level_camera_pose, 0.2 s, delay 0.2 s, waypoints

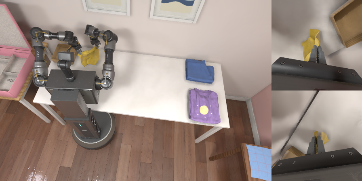R -351 1360 1264, 2 99 14, 70 9 -71, 6. L -514 1361 1171, 6 99 14, -56 -8 82, 4. Base. Camera 2344, 3 88 48, 100 -4 0
R412840566502599514570509429006 L371840543506599514444492582004 B500500500

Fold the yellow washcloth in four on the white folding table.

R419830563502599514549511414006 L371828545504599513459490591000
